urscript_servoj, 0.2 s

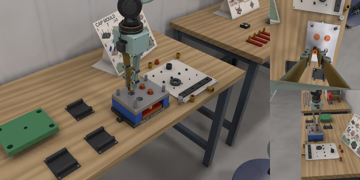R joints 48 36 95 0 48 132, 566 -597 135, 0 0 -100, 0 100 0, 20. Torso joints 56. Camera 1166 99 780, -53 -60 -60, -75 66 0
servoj([0.8381, 0.6345, 1.6643, -0.0014, 0.8427, 2.3039])
rq_move(227)
set_torso([0.056])

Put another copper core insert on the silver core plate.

servoj([0.8387, 0.6349, 1.6667, -0.0004, 0.8392, 2.3028])
rq_move(255)
